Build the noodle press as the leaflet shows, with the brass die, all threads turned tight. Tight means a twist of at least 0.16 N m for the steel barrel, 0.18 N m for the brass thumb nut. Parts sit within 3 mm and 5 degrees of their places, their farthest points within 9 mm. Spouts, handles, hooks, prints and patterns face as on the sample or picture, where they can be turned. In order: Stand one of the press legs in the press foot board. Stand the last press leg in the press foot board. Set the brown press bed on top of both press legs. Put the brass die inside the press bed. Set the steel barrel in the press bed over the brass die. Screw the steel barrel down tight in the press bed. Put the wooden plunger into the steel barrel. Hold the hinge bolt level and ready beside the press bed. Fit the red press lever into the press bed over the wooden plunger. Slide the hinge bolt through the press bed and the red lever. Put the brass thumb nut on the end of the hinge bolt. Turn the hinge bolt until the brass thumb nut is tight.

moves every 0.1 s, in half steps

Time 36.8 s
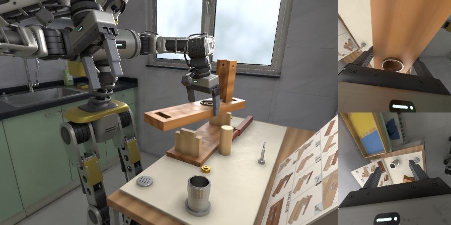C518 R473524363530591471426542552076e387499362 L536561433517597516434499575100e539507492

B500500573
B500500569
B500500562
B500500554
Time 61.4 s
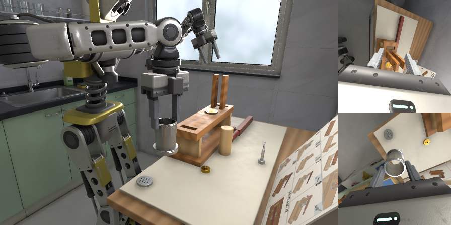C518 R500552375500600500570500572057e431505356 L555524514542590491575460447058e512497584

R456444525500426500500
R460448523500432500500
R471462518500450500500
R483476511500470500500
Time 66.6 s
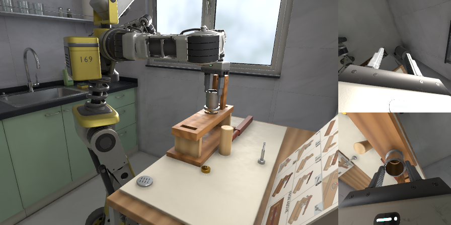C518 R548554469500600500438500579057e526507400 L485525603533590528588460525058e403497614

R498506500
R498508500
R498508500
hold
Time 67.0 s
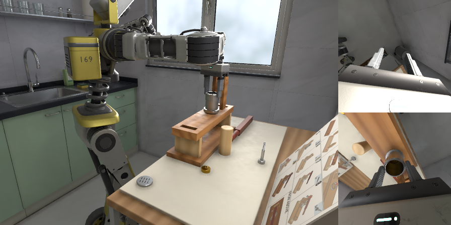C518 R548556469501600500438500579057e525507400 L485525603533590528588460525058e403497614

R500500500500504500500
R500500500500520502500
R500500500500540502500
R500500500500570500500
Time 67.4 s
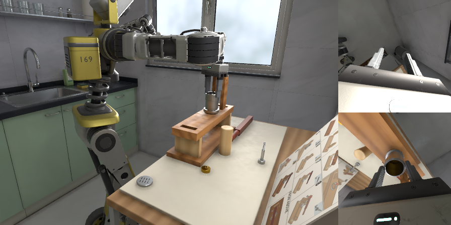C518 R548556469500600500457500590057e526507400 L485525604533590528588460525058e403497614

R500500500500596500500
R500500500500608500500
R500500500500612500500e500494500
R500500500500612500500
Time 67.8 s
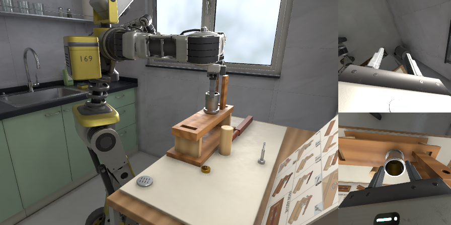C518 R548556469500600500536500593057e526507400 L485524603533590528588460525058e403497614

R502500500500612500500
R502500500500612500500
R502500500500612500500
R502500500500612500500
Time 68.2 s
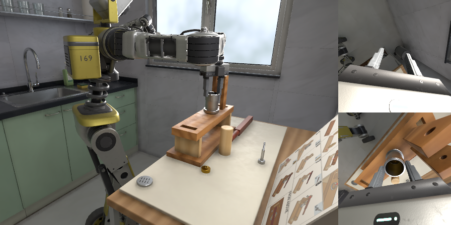C518 R548557469500600500594500535057e526507400 L485525603533590528588460525058e402496614

R502500500500612500500e500494500 Le498500500
R502500500500612500500
R502500500500612500500
R502500498500612500500
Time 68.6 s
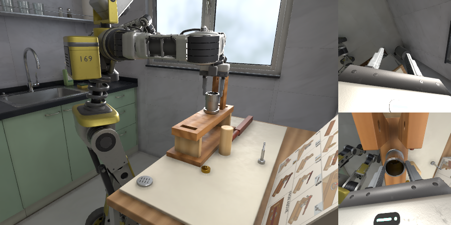C518 R548557469500600500589500454057e526507400 L485525604533590528588460525058e402496614

R502500498500612500500
R502500498500612500500
R502500498500612500500
R502500498500612500500e500494500 Le498500500
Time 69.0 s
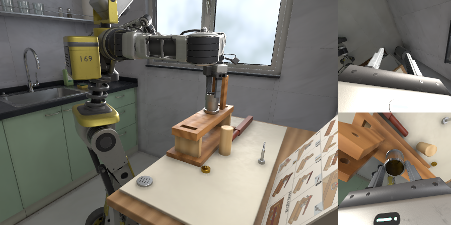C518 R548557469500600500525500403057e526507400 L485525604533590528588460525058e402496614

R500500498500612500500
R500500498500612500500
R500500498500612500500
R500500498500610500500
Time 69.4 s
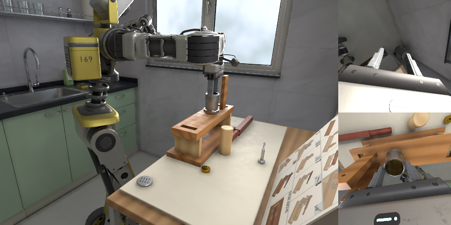C518 R548557469500600500444500417057e526507400 L485524604533590528588460525058e402496614

R500500498500604500500
R500498498500582500500
R500498498500556500500
R500498498500530500500
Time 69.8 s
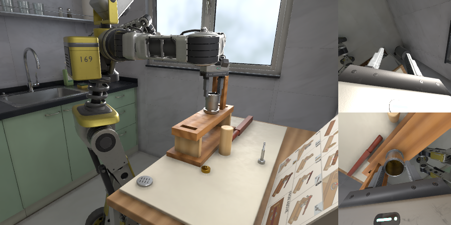C518 R548557469500600500410500457057e526507400 L485525604533590528588460525058e402496614

R500502498500510500511
hold
R500500500
hold
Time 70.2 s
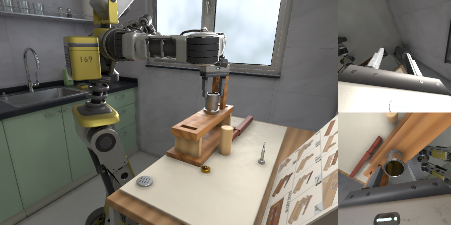C518 R548557468500600500409500459068e525507400 L485524603533590528588460525058e402496614

R500500502500496500500
R500500500500480500500e502494500
R500500500500460500500 Le504506500
R500500500500430500500
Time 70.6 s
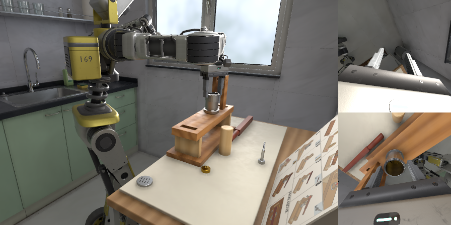C518 R548557469500600500420500440068e526507400 L485525603533590528588460525058e402497614

R500500500500404500500e502498500
R500500500500392500500
R500500500500390500500
R500500500500390500500
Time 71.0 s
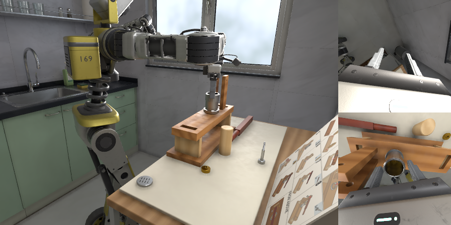C518 R548557469500600500487500401068e526507400 L485525603533590528588460525058e403497614

R502500500500388500500
R500500500500388500500e502496500
R500500500500390500500
R500500502500390500500
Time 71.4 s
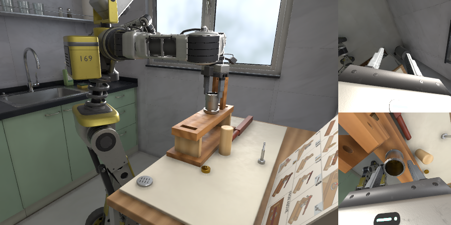C518 R548557469500600500565500424068e526507400 L485524603533590528588460525058e402496614

R500500500500388500500
R500500500500388500500
R500500500500388500500
R500500500500388500500e498494498 Le498500500
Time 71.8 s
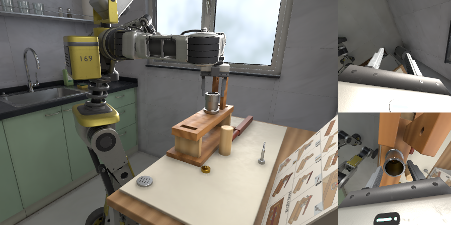C518 R548557469500600500600500498068e526508400 L485525603533590528588460525058e402496614

R500500500500388500500
R500500500500390500500
R500500500500390500500
R500500500500388500500
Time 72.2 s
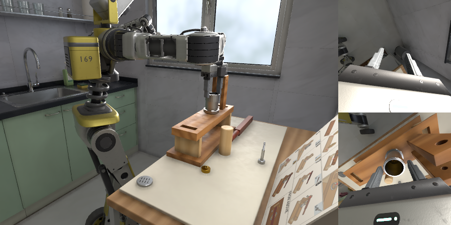C518 R548557469501600500569499573068e526507400 L485524604533590528588460525058e402496614

R500500500500388500500
R500500500500388500500
R500500500500390500500
R500500500500390500500e500496498
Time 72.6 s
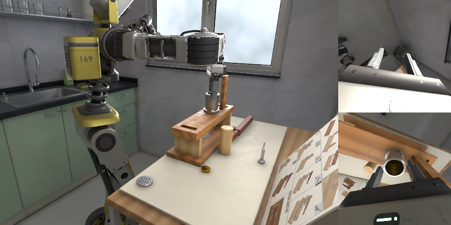C518 R548557469500600501492499600068e526508400 L485524603533590528588460525058e402496614

R500500500500394500500
R500500500500418500500
R500500500500446500500
R500500500500472500500
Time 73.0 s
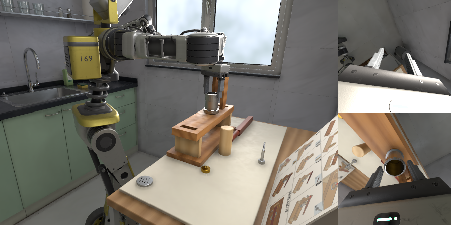C518 R548557469500600501442499581068e525507400 L485525603533590528588460525058e402496614

R500500500500490500460
R500500500500500500460
R500500500500502500460
R500500500500500500490
R500500500500500500490
R500500500500500500490
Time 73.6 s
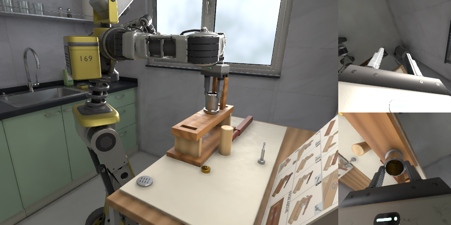C518 R548557469500600501440499580056e525507400 L485524604533590528588460525058e402496614

hold
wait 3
R500500500500520500500
R500500500500542500500
R500500500500570500500
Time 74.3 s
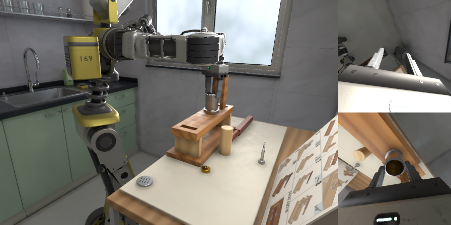C518 R548557469500600501459499591056e525508400 L485524603533590528588460525058e402496614

R500500500500596500500
R500500500500608500500e500494500 Le498500500
R500500500500610500500
R500500500500610500500
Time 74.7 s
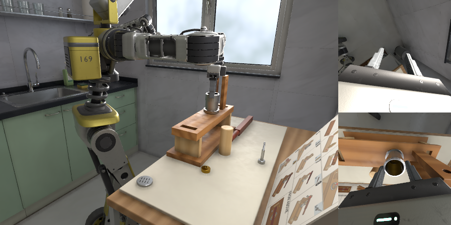C518 R548557469501600501537499593056e525507400 L485524603533590528588460525058e402496614

R500500500500612500500
R500500500500612500500
R500500500500612500500
R500500500500612500500e500494500 Le500502500
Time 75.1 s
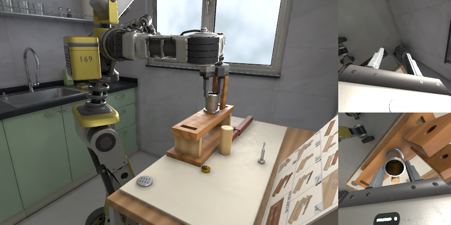C518 R548557469501600500594499534056e526508400 L485524603533590528588460525058e402496614

R500500500500610500500
R500500500500610500500
R502500500500612500500
R502500500500612500500
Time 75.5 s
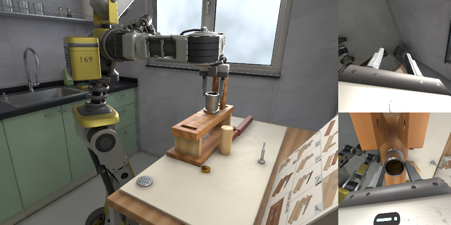C518 R548557469500600500588500453056e526507400 L485524604533590528588460525058e402496614

R502500500500612500500
R502500500500612500500
R502500500500612500500e502496500
R502500500500612500500 Le504504500
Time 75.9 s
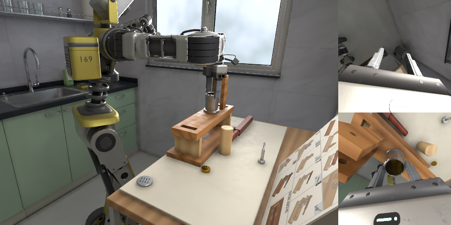C518 R548557469500600500524500403056e526507400 L485524603533590528588460525058e402496614

R502500500500612500500
R502500500500612500500
R502500498500610500500e500494498
R502500498500610500500
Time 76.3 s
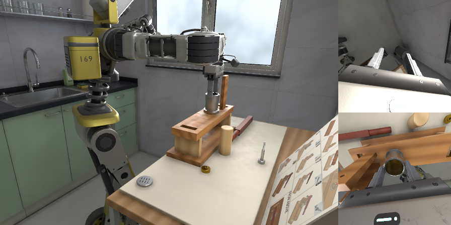C518 R548557469499600500445500417056e526507400 L485524604533590528588460525058e403497614

R502500498498606500500
R502500498498584500500
R500500498498556500500
R500500498498528500500
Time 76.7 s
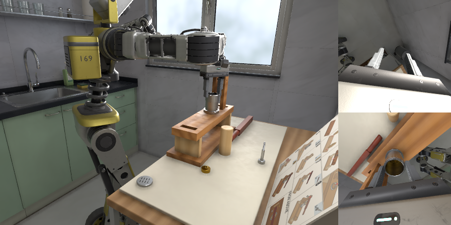C518 R548557469500600500409500458056e526507400 L485525604533590528588460525058e402496614

R500500498500508500512
hold
hold
R500500500498500500500
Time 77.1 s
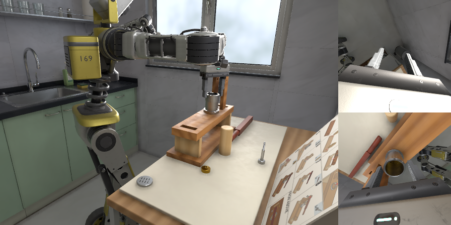C518 R548557468500600500409500459068e525507400 L485524603533590528588460525058e402496614

R500500502498498500500
R500500502500482500500
R500500500500460500500
R500500500500428500500
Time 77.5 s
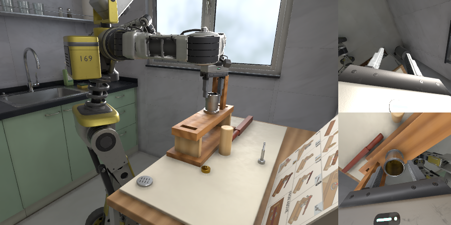C518 R548557469500600500420500440068e526507400 L485524603533590528588460525058e402496614

R500500500500404500500
R500500500500392500500e500494500 Le498500500
R500500500500390500500
R500498500500390500500
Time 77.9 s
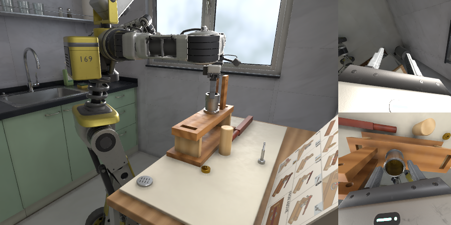C518 R548557469500600500487500401068e526507400 L485525604533590528588460525058e402496614

R500500500500388500500
R500500500500388500500
R500500500500388500500
R500500500500388500500
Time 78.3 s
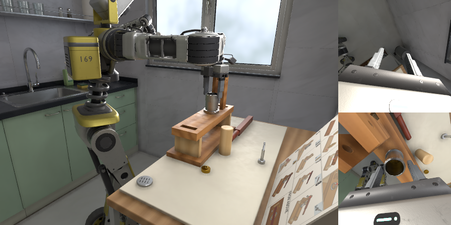C518 R548557469501600500566499424068e526507400 L485524604533590528588460525058e402496614

R502500500500390500500e500496498
R500500500500390500500 Le504506500
R500500500500388500500
R500500500500388500500e500500498
